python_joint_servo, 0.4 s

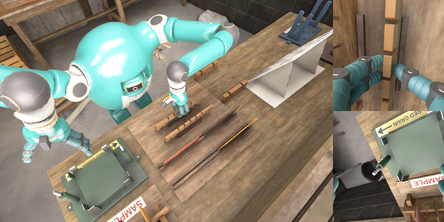R joints 34 138 12 103 -51 107 143, 349 -399 289, -11 -25 -96, 46 84 -28, 126, tips 0 -75 146, 12 74 147, -12 74 147. L joints 116 47 -69 116 -81 93 -93, 394 25 75, 1 0 -100, -99 15 -1, 9, tips 0 14 146, 12 -10 147, -12 -13 147. Torso joints 392. Base. Camera 714 -305 742, -44 36 -82, 71 70 -7
right.servo_j([0.587, 2.407, 0.207, 1.800, -0.892, 1.874, 2.504])
right.gripper.move(0.126)
right.move_thumb(0.000, -0.075, 0.146)
right.move_index(0.012, 0.074, 0.147)
right.move_middle(-0.012, 0.074, 0.147)
left.servo_j([2.028, 0.819, -1.212, 2.030, -1.411, 1.621, -1.624])
left.gripper.move(0.009)
left.move_thumb(0.000, 0.014, 0.146)
left.move_index(0.012, -0.010, 0.147)
left.move_middle(-0.012, -0.013, 0.147)
torso.move(0.392)
base.move(0.000, 0.000, 0.000)

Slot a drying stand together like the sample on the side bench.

left.servo_j([2.031, 0.820, -1.209, 2.029, -1.406, 1.624, -1.624])
left.gripper.move(0.000)
left.move_thumb(0.000, 0.010, 0.145)
left.move_index(0.012, -0.007, 0.146)
left.move_middle(-0.012, -0.010, 0.146)
